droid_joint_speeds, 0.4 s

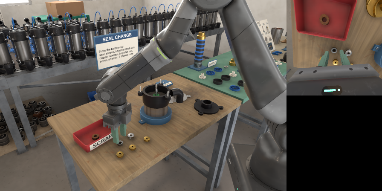R joints 1 45 85 0 50 20, 575 -70 40, 0 0 -100, -35 -93 0, 36. Torso joints 376. Camera 400 492 534, 13 -86 -49, -99 -15 -1

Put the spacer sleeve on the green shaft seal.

[0.00, 0.09, 0.02, -0.02, -0.11, 0.01, 0.70, 0.000]
